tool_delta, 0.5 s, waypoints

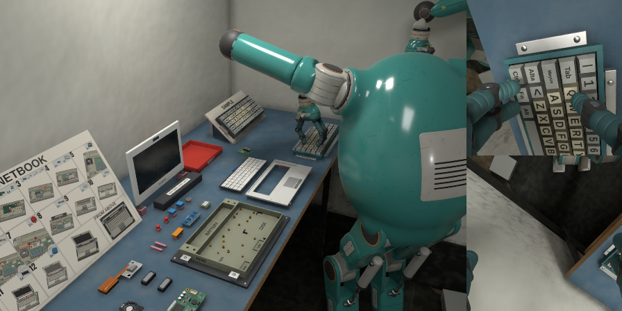R 654 448 1445, 0 100 0, -97 0 -25, 126, tips 0 -75 146, 12 74 147, -12 74 147. L 286 655 1357, 18 98 -6, -75 18 64, 49, tips 0 35 147, 12 -31 146, -12 -31 147. Base. Camera 710, -1 46 89, 100 2 0

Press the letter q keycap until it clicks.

R500500500 L500512494501500500497t500497498i500500500m500501499 B500500500
